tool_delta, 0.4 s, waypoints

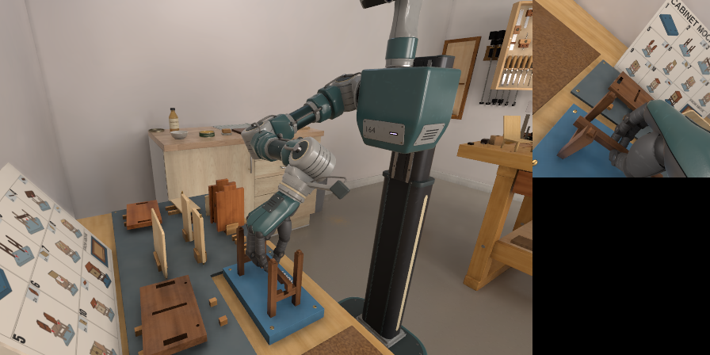R 12 337 466, 0 100 0, -86 0 -51, 6, tips 16 35 124, 23 56 125, 7 56 125, -10 42 58, -22 41 52. Base. Camera 418, 1 32 95, 100 -2 0

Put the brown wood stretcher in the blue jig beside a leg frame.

R500502504498502495494t500507498i500497499m500497498r500499500l500500500 B500500500
